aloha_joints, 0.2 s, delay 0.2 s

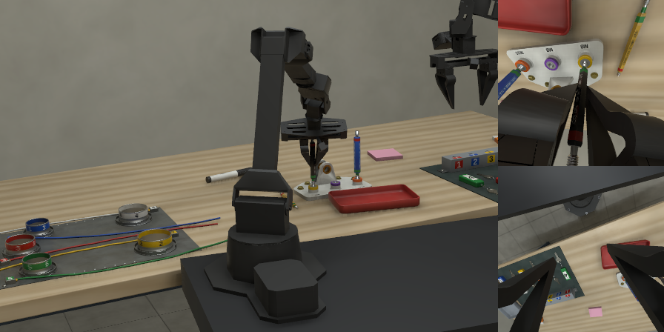R joints 62 29 49 1 104 60, 286 -41 255, -3 -1 -100, -3 100 -1, 66. L joints 31 24 92 -12 40 25, 528 222 90, 42 -9 -90, 23 97 1, 11. Camera -1266 807 638, 93 -22 -28, -25 -97 -4
[0.538, 0.426, 1.611, -0.212, 0.695, 0.438, 0.17, 1.078, 0.504, 0.849, 0.023, 1.812, 1.050, 1.00]

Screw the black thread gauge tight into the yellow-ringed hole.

[0.430, 0.429, 1.606, 0.226, 0.701, -0.515, 0.09, 1.078, 0.504, 0.849, 0.023, 1.812, 1.050, 1.00]
